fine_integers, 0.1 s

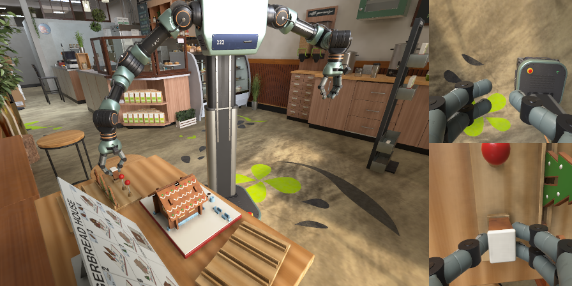R 271 -616 67, 3 -7 -100, 48 -88 8, 19, tips 0 -18 145, 12 19 146, -12 18 146. L 350 380 332, 0 0 -100, -1 -100 0, 17, tips 0 18 146, 12 -17 147, -12 -17 146. Base. Camera 1146 -394 546, -88 24 -42, 27 96 -2
27067,-61570,6686,29701,7529,250,1909,0,-1768,14509,1152,1857,14644,-1152,1845,14645,35049,37950,33223,31403,-87,-10,1747,0,1771,14557,1151,-1686,14656,-1152,-1687,14634,0,0,0

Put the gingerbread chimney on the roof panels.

27663,-60899,9790,29695,7539,256,409,0,-506,14009,1152,829,14303,-1151,814,14303,35039,37974,33226,31404,-89,10,1809,0,1872,14555,1152,-1661,14649,-1151,-1698,14629,-4,-5,-1
